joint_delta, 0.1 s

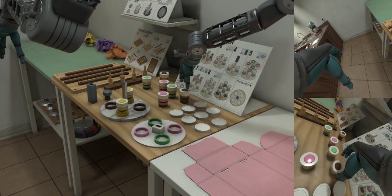R joints -45 13 1 108 -30 -50 81, 213 -380 95, 0 1 -100, 58 -82 -1, 69, tips 15 5 124, 24 89 126, 7 88 125, -10 40 66. L joints 28 15 -32 82 9 -66 31, 632 148 282, 0 0 -100, -100 0 0, 96, tips 15 12 123, 21 -106 124, 4 -106 125, -13 -107 122. Torso joints 768. Base. Camera -246 750 551, 46 -79 -40, -87 -50 -1

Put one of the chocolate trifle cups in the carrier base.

R503498500498492495501499t500500500i500500500m500501500r500500500 B500500500
